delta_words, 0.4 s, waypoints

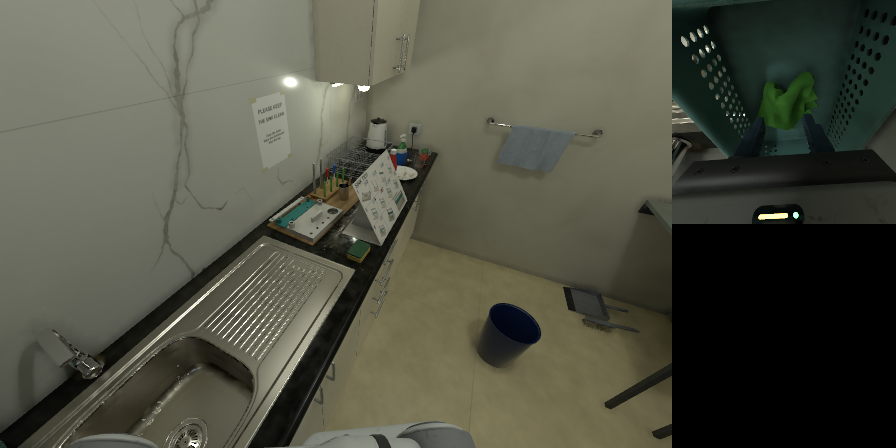R -687 693 57, -34 93 17, -45 0 -89, 50. Base. Camera 1634, 0 60 80, 100 0 0

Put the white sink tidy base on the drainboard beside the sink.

R right 7 up 87 near 3 tipaway 0 B500500500
